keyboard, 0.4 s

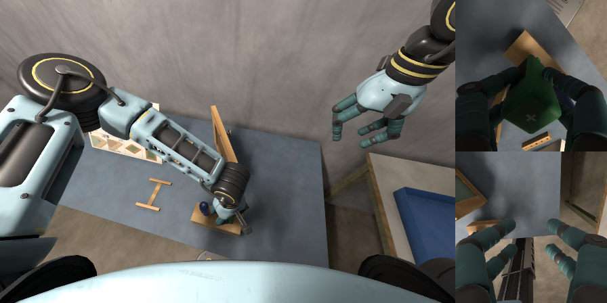R 269 270 237, 0 100 1, 94 0 -35, 36, tips 19 -26 131, 19 26 131, -19 27 131, -19 -26 131. L 3 535 137, -1 100 -1, -87 -2 -49, 25, tips 19 20 130, 19 -21 131, -19 -22 131, -19 21 131. Base. Head 0 55. Camera 720, 0 82 57, 100 0 0

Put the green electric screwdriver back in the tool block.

L> r18 z33 thumb 0 15 0 index 0 -14 0 middle 0 -14 0 ring 0 14 0
